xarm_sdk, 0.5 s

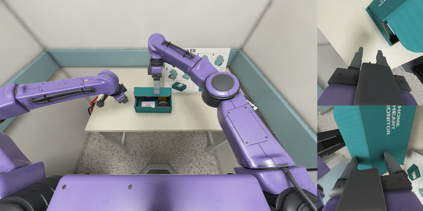R 537 9 180, -42 0 -91, 91 -1 -42, 81. L 509 206 132, 39 3 -92, -71 -63 -32, 42. Base. Head 0 55. Camera 122 0 608, 57 0 -82, 0 -100 0
right.set_servo_cartesian([537.1, 8.7, 180.1, -155.3, 0.1, 89.7])
right.set_gripper_position(731)
left.set_servo_cartesian([508.8, 205.6, 132.4, -160.9, -13.1, -53.0])
left.set_gripper_position(380)
base.move(0.0, 0.0, 0.0)
head.move(0.0, 55.1)

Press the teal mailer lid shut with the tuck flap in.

right.set_servo_cartesian([537.3, 8.6, 179.7, -155.3, 0.1, 89.7])
right.set_gripper_position(730)
left.set_servo_cartesian([555.3, 175.3, 108.1, -177.9, -19.4, -85.2])
left.set_gripper_position(666)
